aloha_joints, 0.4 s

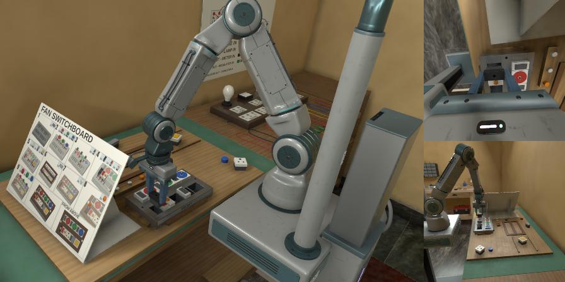R joints -6 31 43 129 -39 33 -11, 340 258 925, -1 0 -100, 100 -1 -1, 44. Torso joints 563. Base. Camera -274 821 1578, 53 -69 -48, -75 -65 10
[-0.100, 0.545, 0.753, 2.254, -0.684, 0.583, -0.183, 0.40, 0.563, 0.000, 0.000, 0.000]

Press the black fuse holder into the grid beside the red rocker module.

[-0.147, 0.582, 0.695, 2.259, -0.737, 0.540, -0.139, 0.31, 0.563, 0.000, 0.000, 0.000]
